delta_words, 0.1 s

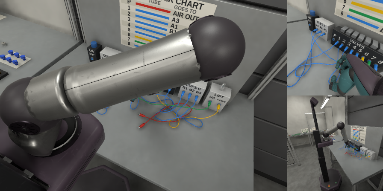R -11 630 531, -38 92 -6, 15 12 98, 13, tips 17 27 106, 17 67 108, 7 43 74, -10 40 66, -22 40 59. Base. Camera 1584, 5 76 65, 100 -7 0

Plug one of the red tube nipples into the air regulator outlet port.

R right 15 down 4 near 23 tipaway 1 ccw 12 tipleft 1 open 1t500499500i499500500m500500500r500500500l500500500
